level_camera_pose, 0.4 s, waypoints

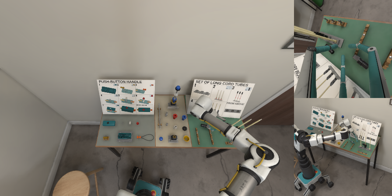R 510 950 353, 56 80 -23, -78 60 17, 41, tips 0 -27 199, 23 14 200, -23 13 199. Base. Camera 1011, 0 85 53, 100 0 0
R628738338556580477422560517041t500500500i500500500m500500500 B500500500

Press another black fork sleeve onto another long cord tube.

R624737338532592477420539545041m500501500
